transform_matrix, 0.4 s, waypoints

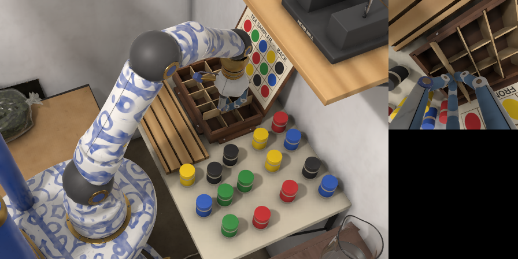R 536 16 931, 2 3 -100, 97 23 2, 0, tips 0 -7 145, 8 5 147, -5 2 146. Base. Camera -131 -556 2054, 39 42 -82, 74 -67 1
matrix: -0.230 0.973 0.018 0.536 0.973 0.229 0.031 0.016 0.026 0.025 -0.999 0.931; gripper: 0.000; thumb: 0.000 -0.007 0.145; index: 0.008 0.005 0.147; middle: -0.005 0.002 0.146
base: 0.000 0.000 0.000

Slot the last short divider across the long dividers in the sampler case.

matrix: -0.229 0.973 0.018 0.536 0.973 0.229 0.031 0.016 0.026 0.025 -0.999 0.903; gripper: 0.025; thumb: 0.000 0.014 0.131; index: -0.021 -0.012 0.122; middle: 0.021 -0.012 0.123
